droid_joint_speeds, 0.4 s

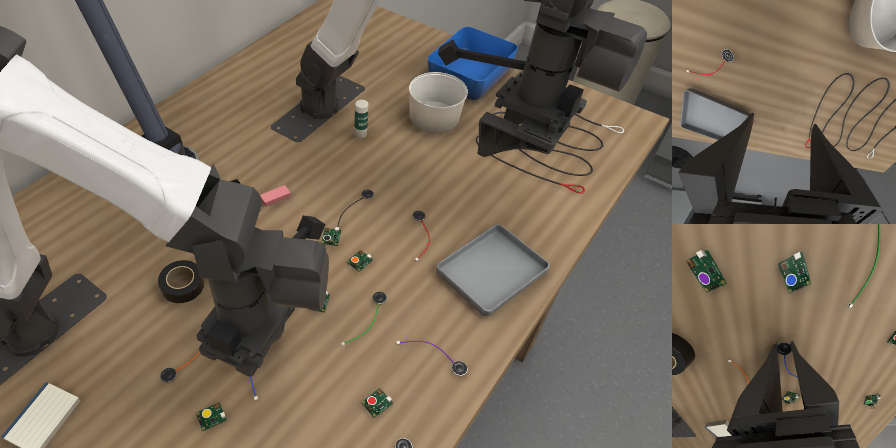R joints 29 10 115 54 90 107, 317 -110 26, 2 0 -100, 98 21 1, 19. L joints 0 25 76 79 90 2, 397 296 113, 0 -1 -100, -3 100 -1, 75. Camera 634 -379 692, -41 52 -75, 79 62 0

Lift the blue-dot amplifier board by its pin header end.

[0.00, 0.01, 0.01, -0.02, 0.00, 0.00, 0.76, 0.00, 0.00, 0.00, 0.00, 0.00, 0.00, 0.00]
